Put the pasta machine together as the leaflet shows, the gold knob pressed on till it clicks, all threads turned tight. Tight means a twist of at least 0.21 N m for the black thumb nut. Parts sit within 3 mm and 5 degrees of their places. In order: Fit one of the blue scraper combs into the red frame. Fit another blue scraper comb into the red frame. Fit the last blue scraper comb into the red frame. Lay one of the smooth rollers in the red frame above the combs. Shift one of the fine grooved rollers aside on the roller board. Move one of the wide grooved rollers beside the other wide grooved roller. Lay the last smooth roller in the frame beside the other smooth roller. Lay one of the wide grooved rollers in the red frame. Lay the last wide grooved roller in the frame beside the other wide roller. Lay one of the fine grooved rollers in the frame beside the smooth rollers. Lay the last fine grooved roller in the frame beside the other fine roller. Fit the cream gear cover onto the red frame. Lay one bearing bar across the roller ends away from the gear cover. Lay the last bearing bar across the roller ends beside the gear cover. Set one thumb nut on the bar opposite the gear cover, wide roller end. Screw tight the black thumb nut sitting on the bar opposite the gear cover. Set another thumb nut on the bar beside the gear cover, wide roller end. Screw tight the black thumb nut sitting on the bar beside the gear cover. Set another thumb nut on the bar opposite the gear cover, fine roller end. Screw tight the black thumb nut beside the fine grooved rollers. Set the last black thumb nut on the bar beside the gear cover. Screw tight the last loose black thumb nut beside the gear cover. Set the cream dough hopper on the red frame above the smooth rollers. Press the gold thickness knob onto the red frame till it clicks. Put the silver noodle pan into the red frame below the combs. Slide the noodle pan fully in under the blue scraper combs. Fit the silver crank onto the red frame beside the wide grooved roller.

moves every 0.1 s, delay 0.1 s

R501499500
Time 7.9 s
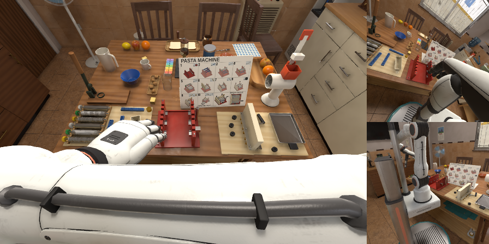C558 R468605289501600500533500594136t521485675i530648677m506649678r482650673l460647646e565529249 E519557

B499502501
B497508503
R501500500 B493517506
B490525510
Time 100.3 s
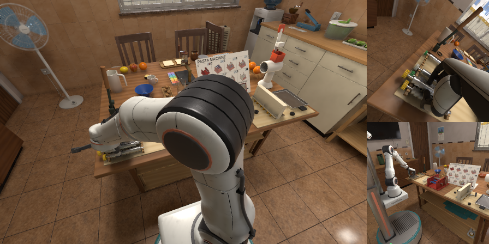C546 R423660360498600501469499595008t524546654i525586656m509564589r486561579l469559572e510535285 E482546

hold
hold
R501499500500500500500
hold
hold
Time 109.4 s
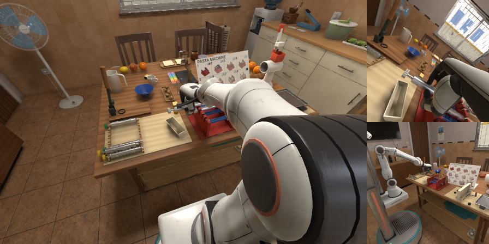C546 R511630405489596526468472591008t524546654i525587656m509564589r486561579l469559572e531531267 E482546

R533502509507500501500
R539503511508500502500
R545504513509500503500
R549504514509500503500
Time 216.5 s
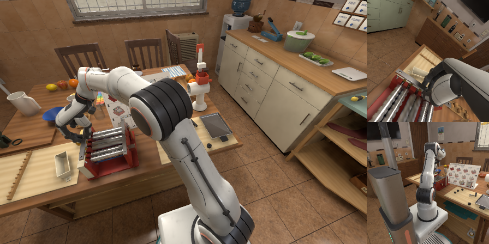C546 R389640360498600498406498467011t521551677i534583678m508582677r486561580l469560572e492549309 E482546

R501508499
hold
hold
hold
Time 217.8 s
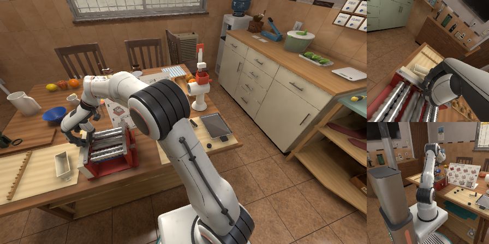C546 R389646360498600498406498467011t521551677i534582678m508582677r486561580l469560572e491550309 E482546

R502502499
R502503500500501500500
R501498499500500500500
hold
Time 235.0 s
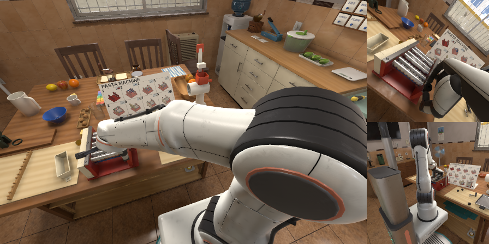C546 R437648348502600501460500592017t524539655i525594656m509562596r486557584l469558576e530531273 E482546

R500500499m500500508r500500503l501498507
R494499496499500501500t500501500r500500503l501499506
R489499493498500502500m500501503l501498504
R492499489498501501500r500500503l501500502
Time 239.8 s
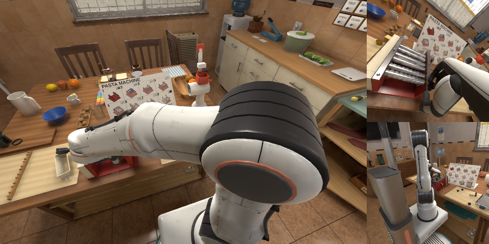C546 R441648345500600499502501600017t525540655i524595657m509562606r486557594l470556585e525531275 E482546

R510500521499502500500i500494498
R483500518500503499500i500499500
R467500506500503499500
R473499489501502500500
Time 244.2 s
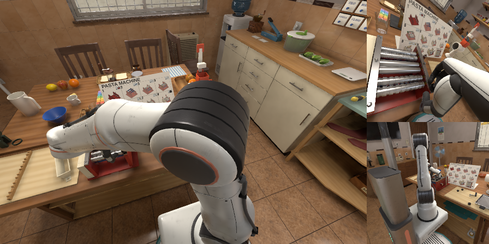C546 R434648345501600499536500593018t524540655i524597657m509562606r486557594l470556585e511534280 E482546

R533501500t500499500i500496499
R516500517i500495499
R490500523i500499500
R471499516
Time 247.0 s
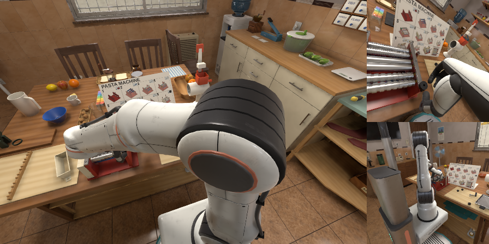C546 R440649350500600498536502593019t521537655i524593656m509562606r486557594l470556585e514533280 E482546

R471498499
R485499482t504506499
R508499476t501502499
R526500481t500501500i502487496
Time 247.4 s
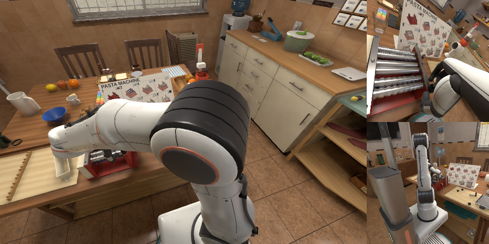C546 R435649345501600499537501593020t525540654i523601659m509562606r486557594l470556585e511534280 E482546

R527499500t499500500i502489496
R516500518i501491497
R491500523i500499500
R471499516i500502501
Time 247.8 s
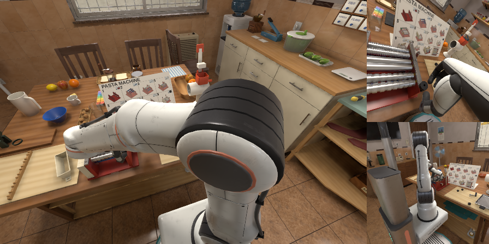C546 R440649350500600498536502593017t521537655i525590655m509562606r486557594l470556585e514533280 E482546

R470499499501500500500i500503502
R486500482t504505499
R512499476i499502501
R531500483
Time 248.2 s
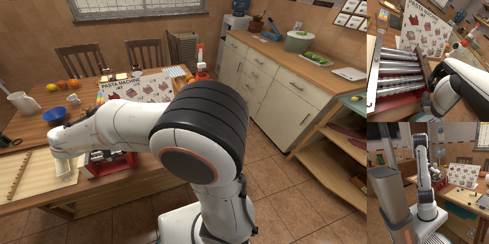C546 R434648346501600500536500593018t524540655i525597658m509562606r486557594l470556585e512534280 E482546

R532502500
R517501516i500495499
R490499522
R471499517i500499500
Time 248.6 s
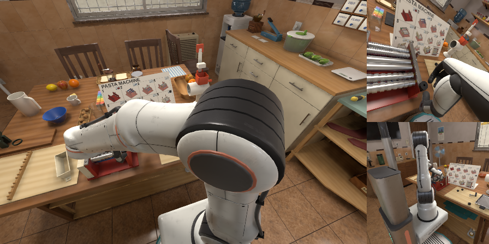C546 R439649350500600498536502593019t521537655i524593657m509562606r486557594l470556585e514533280 E482546

R471499499
R486500482
R508499475i501494498
R527500480i502487496
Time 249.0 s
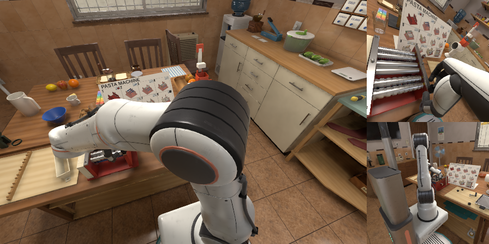C546 R435649345501600499537501593020t525540655i523601659m509562606r486557594l470556585e511534280 E482546

R527500500i502489496
R515500518t499500500i501492497
R491500523i500499500
R471499516i500503501
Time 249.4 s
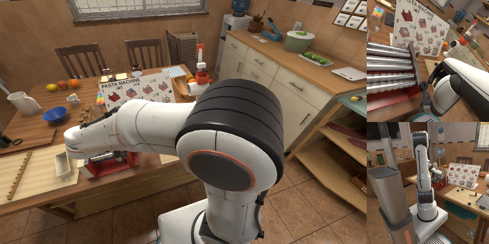C546 R440649350500600498537502593017t520538654i525590655m509562606r486557594l470556585e514533280 E482546

R470499498t505502500
R485500482t506506499
R512500476i499501501
R530500481t500501500
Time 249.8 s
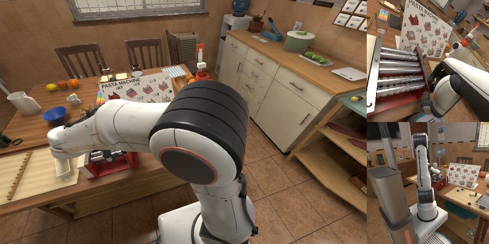C546 R436649345501600500536500593019t525541654i524599657m509562606r486557594l470556585e511534280 E482546

R528501487t499499500
R511501493t499499500i500495499
hold
hold
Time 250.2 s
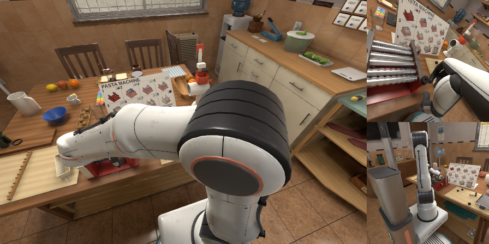C546 R440649342500600499536501593017t524540654i524594657m509562606r486557594l470556585e517532278 E482546

hold
hold
R506500513
R508500524
R491499525
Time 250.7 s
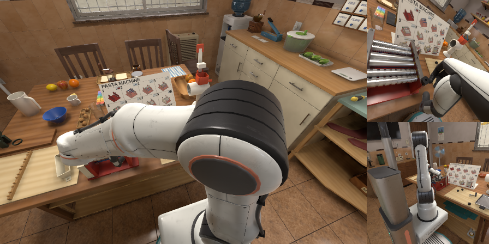C546 R442649346501600499536501593017t524540655i524593657m509562606r486557594l470556585e516533279 E482546

R471499516
R470499498
R484499482t505507499
R508499476t501502499i501494498
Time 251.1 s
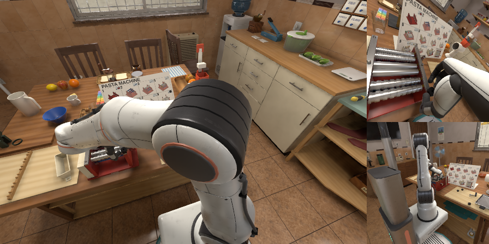C546 R433649348501600499537501593022t524540655i522604660m509562606r486557594l470556585e509534281 E482546

R527501481i502487496
R527500500t500499500i502489496
R515499518i502492497
R490500523i500499500
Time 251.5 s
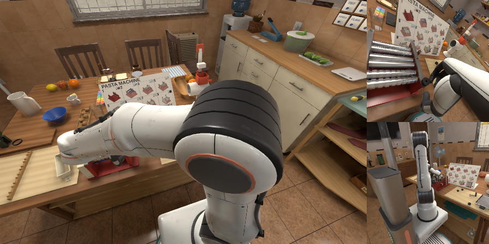C546 R442649348500600499536501593015t525540654i525590655m509562606r486557594l470556585e516533279 E482546

R471500517i499503501
R471499498
R485499482t504506499
R508499476t501502500i501494499
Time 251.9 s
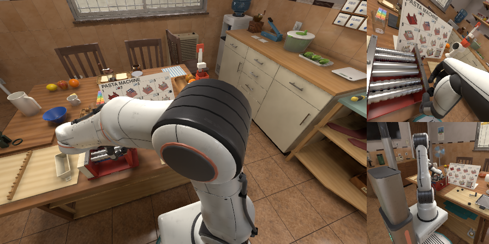C546 R433649349501600499537501593022t524539655i523602658m509562606r486557594l470556585e509534281 E482546

R526500480t500501500i502487497
R527500499t499500500i502489497
R516500518i501492497
R491500523i500499500
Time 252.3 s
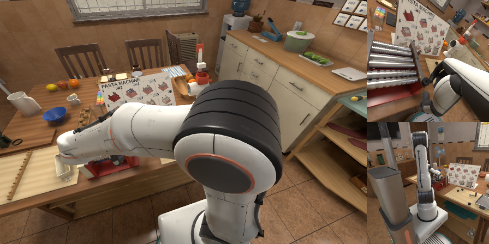C546 R442650348500600499536501593015t524540655i525590655m509562606r486557594l470556585e516533279 E482546

R471499516i500502501
R470499498i499503501
R485500482t505506499
R507499475t502502499
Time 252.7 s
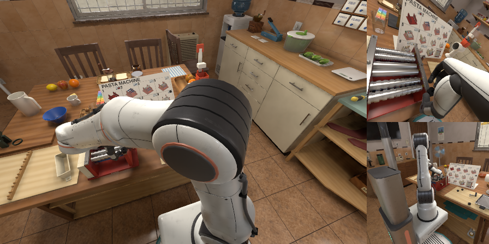C546 R433650349501600499537501593022t524539655i523602659m509562606r486557594l470556585e509534281 E482546

R526501480t500501500i502488497
R527500500t499500500i502489497
R516499518i501491497
R490500522i500499499
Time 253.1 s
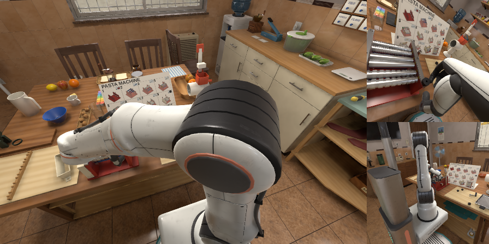C546 R442649348500600499536501593015t524540655i525590656m509562606r486557594l470556585e516533279 E482546

R472500517i500502501
R475499504i500503501
R490499493t507507498
R504499488t503504499
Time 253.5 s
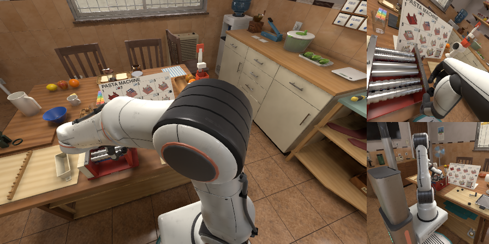C546 R434650350501600499537501593019t524540655i524598658m509562606r486557594l470556585e509534282 E482546

R511500489t501501500
R509500494t499499500i500495498
Ri500498499
Rt499499500i499500500
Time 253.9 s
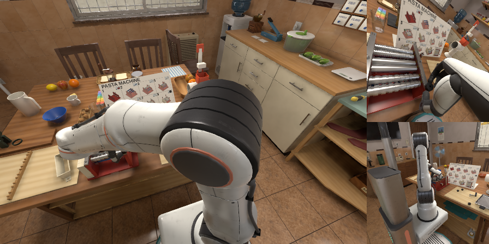C546 R437650347500600499536501593016t525540654i524593656m509562606r486557594l470556585e512533280 E482546

Ri500501501
R501499500500499500500
R501499500500494500500
R502498499500490500500i500499500
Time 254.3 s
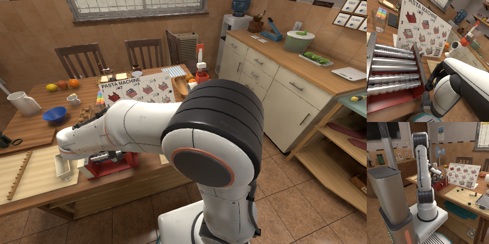C546 R437650347501600499533501594017t524540654i524594657m509562606r486557594l470556585e513533280 E482546

R502498499501488500500
R501499500501489500500
R501499500500493500500
hold
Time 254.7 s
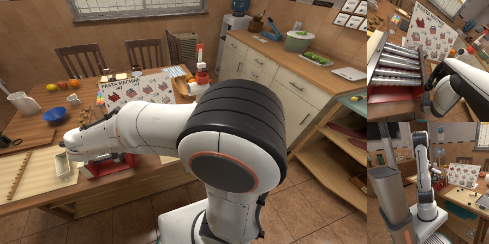C546 R437650347501600499518501598017t524540654i524593657m509562606r486557594l470556585e517532278 E482546

Rt500501500
Rt500503500i500496499
Rt500505500i501494499
hold
R500499499i501494499
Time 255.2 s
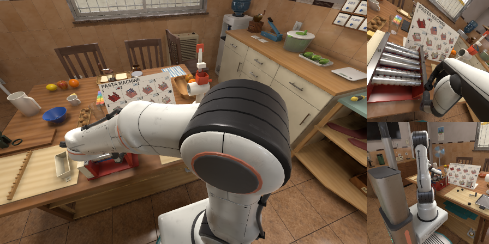C546 R437650347501600499518501598013t524543654i524592657m509562606r486557594l470556585e517532278 E482546

Rt500497500i501494499
Ri501493499
hold
Ri501493498
Ri501492498
hold
Ri501492498
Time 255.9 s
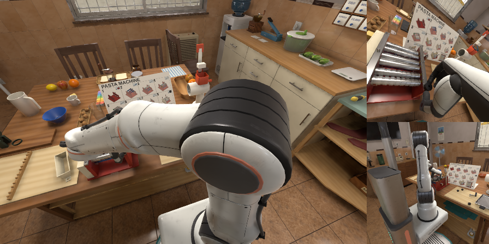C546 R437649348501600499519500598014t524541654i524589659m509562606r486557594l470556585e517532278 E482546

Ri501492498
Ri501491498
hold
Ri502491497
Rt500501500i501495497
Rt501507498i502490494m500500498r500500498l500500498
Rt501514495i503482490m500499495r500500496l501500496
Rt502520492i505475486r500500496
Rt502520491i505474485m500500495r500500496l501501496
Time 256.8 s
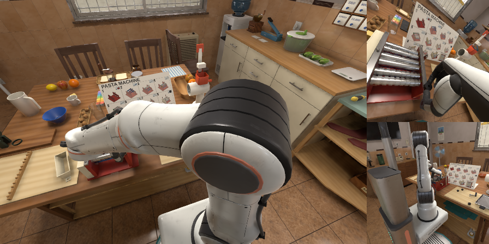C546 R438650348501600499519500598008t525546653i525588658m509561601r486557590l470556582e517532278 E482546

Rm500500495r500500496l501501496
Rr500500496
Rt501519492i501474485m500500496r500501496l500501497
Rm500500496r499501496l500501497
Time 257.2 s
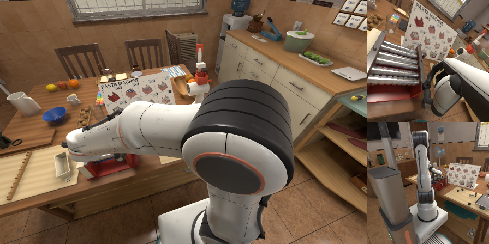C546 R439650347501600500520500598004t523548652i529586658m509561596r486557585l470557577e517532278 E482546

hold
R494498499500499500500t505518492i504475486m500500496r499501496l500501497
R493498499500506500500
R492498499500512500500m500501497r500502498l500501498
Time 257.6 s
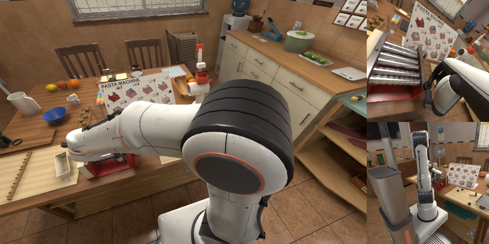C546 R438650347501600499523500597003t520549652i525585657m509562591r486558581l469558574e516533278 E482546

R492498499500515500500
R493498500500516500500m500502499r500502499l500501499
R493498500500516500500
R493498500500515499500
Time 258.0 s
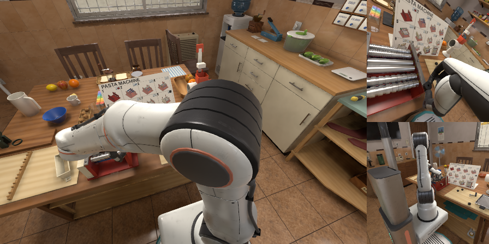C546 R438650347500600500546500589004t519549652i525585658m509564589r486560580l469560572e510534281 E482546

R493498500500516499500
R493498501500516499500
R493498501499515499500
R494499502499515500500
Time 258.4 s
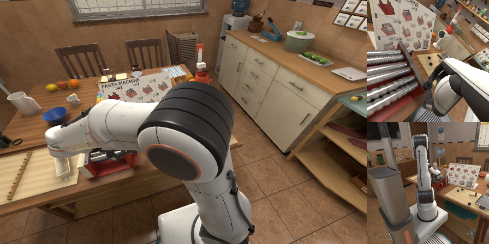C546 R437650347501600500566500575004t519549652i525586658m509564589r486560580l469560572e503536284 E482546

R494499502500516500500
R494498502500515499500
R494498503499509499500
R495499503
